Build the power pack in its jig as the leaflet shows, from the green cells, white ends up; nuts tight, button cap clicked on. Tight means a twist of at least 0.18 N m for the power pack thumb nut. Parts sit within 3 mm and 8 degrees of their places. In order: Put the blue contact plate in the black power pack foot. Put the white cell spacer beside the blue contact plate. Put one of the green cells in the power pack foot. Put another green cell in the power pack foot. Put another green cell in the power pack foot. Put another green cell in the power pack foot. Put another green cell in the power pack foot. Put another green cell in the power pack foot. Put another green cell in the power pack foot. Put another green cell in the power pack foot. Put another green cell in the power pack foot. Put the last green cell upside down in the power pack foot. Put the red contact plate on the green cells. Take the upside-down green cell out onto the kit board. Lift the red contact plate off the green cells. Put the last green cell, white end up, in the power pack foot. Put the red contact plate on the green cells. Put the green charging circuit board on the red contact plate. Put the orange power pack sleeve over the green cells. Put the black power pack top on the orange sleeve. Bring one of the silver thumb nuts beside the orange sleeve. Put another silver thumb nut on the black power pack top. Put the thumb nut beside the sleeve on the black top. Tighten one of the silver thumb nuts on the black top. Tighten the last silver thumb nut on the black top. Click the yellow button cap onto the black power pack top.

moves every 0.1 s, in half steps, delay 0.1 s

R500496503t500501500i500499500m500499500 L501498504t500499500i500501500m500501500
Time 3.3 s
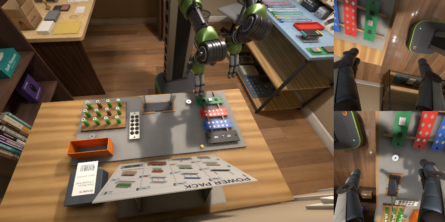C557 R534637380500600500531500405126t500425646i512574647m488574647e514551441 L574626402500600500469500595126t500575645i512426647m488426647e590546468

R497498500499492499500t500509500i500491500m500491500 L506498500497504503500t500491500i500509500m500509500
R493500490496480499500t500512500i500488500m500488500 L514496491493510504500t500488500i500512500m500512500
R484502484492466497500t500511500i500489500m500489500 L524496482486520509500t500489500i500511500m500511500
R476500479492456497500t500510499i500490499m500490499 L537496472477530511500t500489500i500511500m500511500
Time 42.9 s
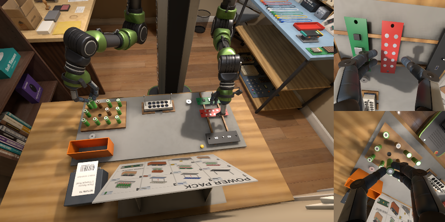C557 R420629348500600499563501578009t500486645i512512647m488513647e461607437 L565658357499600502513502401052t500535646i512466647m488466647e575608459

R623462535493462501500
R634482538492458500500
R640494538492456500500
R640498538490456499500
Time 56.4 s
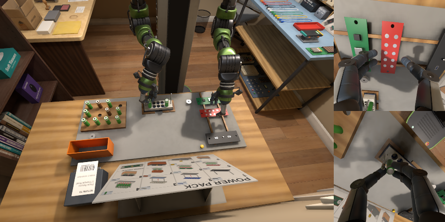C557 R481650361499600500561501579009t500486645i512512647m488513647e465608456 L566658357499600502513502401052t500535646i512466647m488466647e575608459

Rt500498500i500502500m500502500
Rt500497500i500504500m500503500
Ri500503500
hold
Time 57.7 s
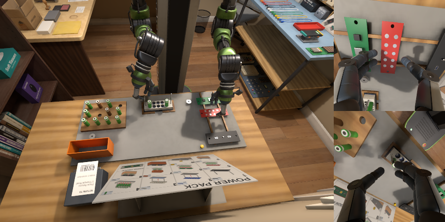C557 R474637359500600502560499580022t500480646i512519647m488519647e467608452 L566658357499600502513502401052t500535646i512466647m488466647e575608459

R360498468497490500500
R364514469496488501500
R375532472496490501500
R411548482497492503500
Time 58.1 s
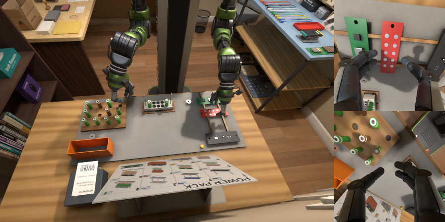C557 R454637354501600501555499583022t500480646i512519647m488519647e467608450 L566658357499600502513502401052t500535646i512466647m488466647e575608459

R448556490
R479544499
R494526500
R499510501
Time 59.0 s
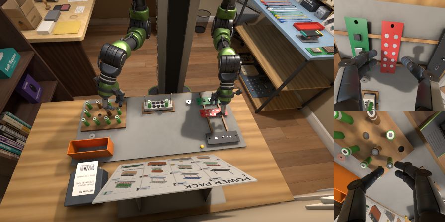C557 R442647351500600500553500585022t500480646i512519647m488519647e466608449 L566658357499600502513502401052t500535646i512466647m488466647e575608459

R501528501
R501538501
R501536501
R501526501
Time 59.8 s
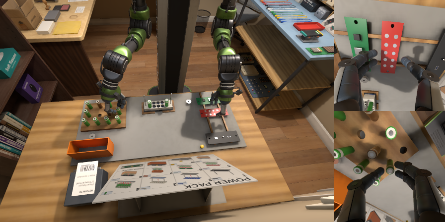C557 R443654351500600500553500585022t500480646i512519647m488519647e467608450 L566658357499600502513502401052t500535646i512466647m488466647e575608459

Rt500505500i500494500m500493500
Rt500506499i500494499m500494499
Rt500504499i500497499
Rt500506498i500496498m500495498
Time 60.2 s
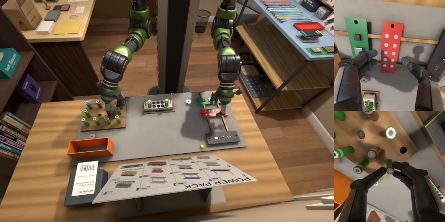C557 R443654351500600500553500585012t500485646i512514647m488514647e467608450 L566658357499600502513502401052t500535646i512466647m488466647e575608459

R500494503
R500478503t500506498i500495499m500494498
R500456503
R500422500
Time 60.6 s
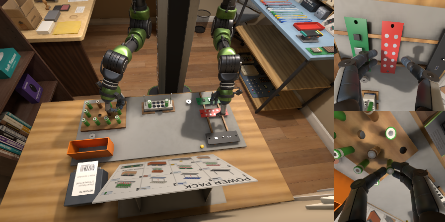C557 R443653351500600500553500585010t500486646i512513646m488513647e467608450 L566658357499600502513502401052t500535646i512466647m488466647e575608459

R501394501
R506374503
R520370508499498499500
R550392521496496499500
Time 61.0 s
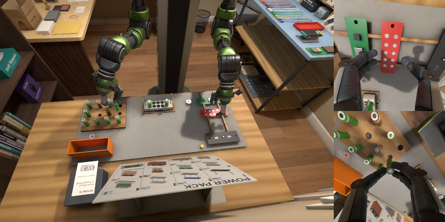C557 R443641351499600500553501585009t500486646i512513647m488512647e466608447 L566658357499600502513502401052t500535646i512466647m488466647e575608459

R581420532490494499500
R608454545487492499500
R623478549484492499500
R629492552484492499500
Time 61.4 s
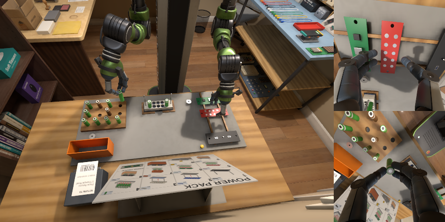C557 R451624354500600496551503586009t500486646i512512647m488512647e467608449 L566658357499600502513502401052t500535646i512466647m488466647e575608459

R629500552483492497500
R625506550484490496500
R616518545486490497500
R585548534
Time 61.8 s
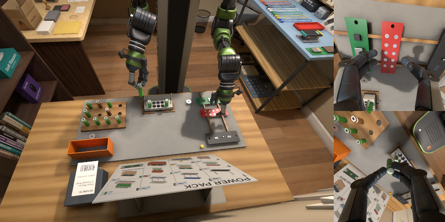C557 R474623363501599486546512588009t500486646i512512647m488512647e464608462 L566658357499600502513502401052t500535646i512466647m488466647e575608459

R550578521494496497500
R520596508
R507596499
R504578490499500499500
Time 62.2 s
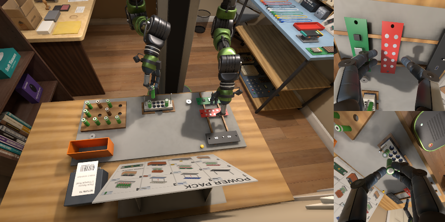C557 R485633367502598482544516589009t500486646i512512647m488512647e460607469 L566658357499600502513502401052t500535646i512466647m488466647e575608459

R503558483
R503534486
hold
R500506497
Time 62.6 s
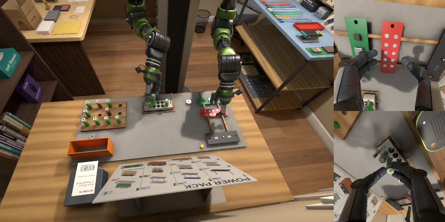C557 R486644364503598481544516589009t500486646i512512647m488512647e460607469 L566658357499600502513502401052t500535646i512466647m488466647e575608459

hold
R499500501
hold
hold
R500502500504500501500
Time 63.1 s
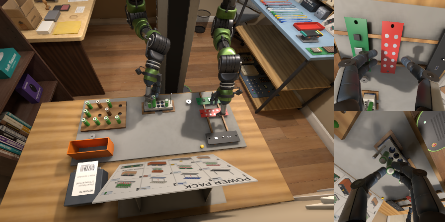C557 R486645364503598481544516589009t500486646i512512647m488512647e460607469 L566658357499600502513502401052t500535646i512466647m488466647e575608459

R501506499507500501500
R501508499
R500508500
R499504504
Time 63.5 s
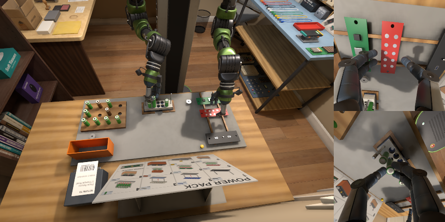C557 R486646363502599484543514589009t500486646i512512647m488512647e460607467 L566658357499600502513502401052t500535646i512466647m488466647e575608459

R499502507
R499500510
R499500510
R500502503507500501500
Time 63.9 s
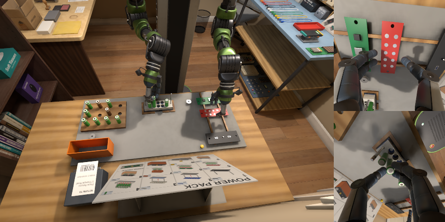C557 R486647364502599484544513589009t500486646i512512647m488512647e460607468 L566658357499600502513502401052t500535646i512466647m488466647e575608459

R501504493513500501500
R504506484523500503500
R503506480525500503500
R503504486521500504500
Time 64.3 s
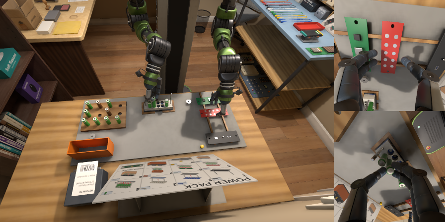C557 R486648363501600492543507590009t500486646i512513647m488512647e462607464 L566658357499600502513502401052t500535646i512466647m488466647e575608459

hold
R500498500
hold
hold
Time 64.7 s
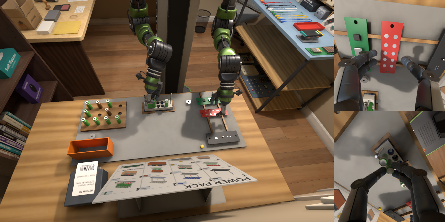C557 R486648362499600499543501590009t500486646i512513647m488512647e465608458 L566658357499600502513502401052t500535646i512466647m488466647e575608459

hold
R500510497504500499500
R501520496508500500500t500504498i500496498m500496498
R501520496t500501500i500499500m500499500
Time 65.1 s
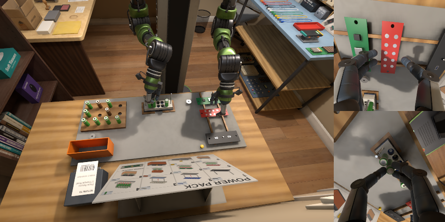C557 R486649362500600501543500590009t500486646i512513647m488512647e465608458 L566658357499600502513502401052t500535646i512466647m488466647e575608459

Rt500499500i500501500m500501500
Rt500498500i500503500m500502500
Rt500497500i500504500m500503500
Rt500496500i500504500m500504500
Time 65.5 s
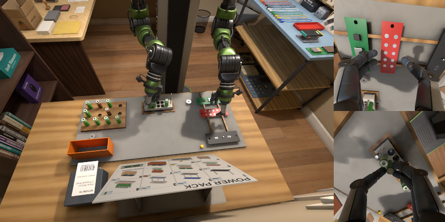C557 R486651361499600503543497590013t500484646i512514647m488514647e465608456 L566658357499600502513502401052t500535646i512466647m488466647e575608459

Rt500498500i500503500
hold
R499496501
R500478503i500500499m500500499
R499456501t500498499i500501499m500502499
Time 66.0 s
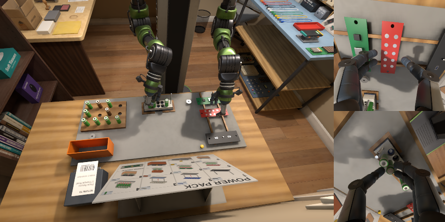C557 R486651361499600503543497590019t500482646i512518647m488517647e465608456 L566658357499600502513502401052t500535646i512466647m488466647e575608459

R490426496t500498500
R476410487
R443426472
R411456456499500499500
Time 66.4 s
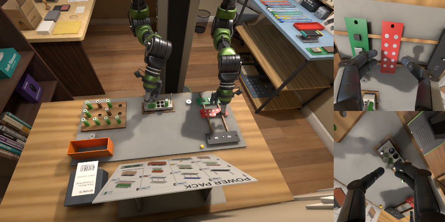C557 R485642360499600503543498590022t500480645i512518646m488519646e466608453 L566658357499600502513502401052t500535646i512466647m488466647e575608459

R387484444497500500500
R377494437
R374498437496500501500
R375500438
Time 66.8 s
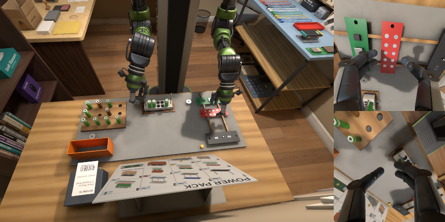C557 R472636353500600502543498590022t500480646i512519646m488519646e467608448 L566658357499600502513502401052t500535646i512466647m488466647e575608459

R382516440496500501500
R395534447
R426550463
R458554480
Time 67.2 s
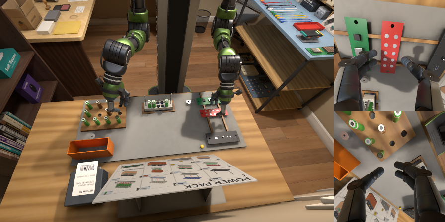C557 R450639341500600501543499590022t500480646i512519646m488519646e466608439 L566658357499600502513502401052t500535646i512466647m488466647e575608459

R483542494
R494524500
hold
R501502501
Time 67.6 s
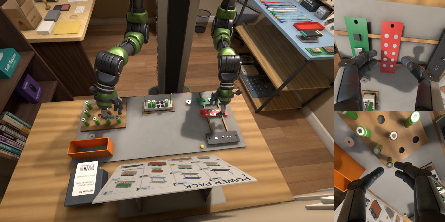C557 R444646339500600501543499590022t500480646i512519646m488519646e465607438 L566658357499600502513502401052t500535646i512466647m488466647e575608459

hold
R501500501
hold
hold
R501514501
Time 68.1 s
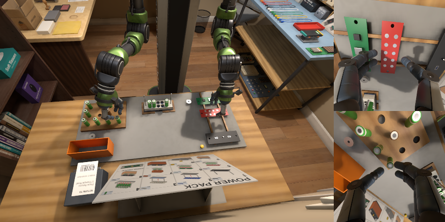C557 R444647338500600500543500590022t500480646i512519646m488519646e465607438 L566658357499600502513502401052t500535646i512466647m488466647e575608459

R501530501499500499500
R501540501
R501538501
R501526501
